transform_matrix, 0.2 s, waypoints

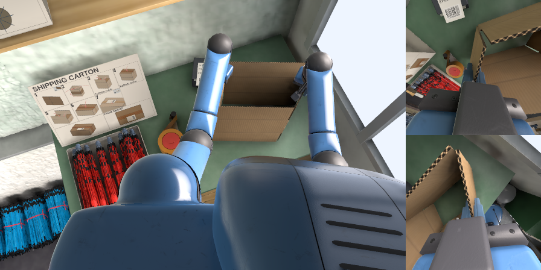R 675 -71 277, 15 -4 -99, -23 -97 0, 7. L 611 242 278, -5 1 -100, -23 -97 0, 7. Base. Camera -25 109 1416, 35 10 -93, 28 -96 0
right matrix: 0.961 -0.230 0.151 0.675 -0.227 -0.973 -0.037 -0.071 0.156 0.001 -0.988 0.277; gripper: 0.007
left matrix: 0.972 -0.228 -0.050 0.611 -0.228 -0.974 0.011 0.242 -0.051 0.001 -0.999 0.278; gripper: 0.007
base: 0.000 0.000 0.000

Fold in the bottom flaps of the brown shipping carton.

right matrix: 0.984 0.082 0.155 0.660 0.082 -0.997 0.012 -0.074 0.155 0.001 -0.988 0.276; gripper: 0.000
left matrix: 0.995 0.084 -0.059 0.610 0.084 -0.996 -0.009 0.249 -0.059 0.004 -0.998 0.276; gripper: 0.000
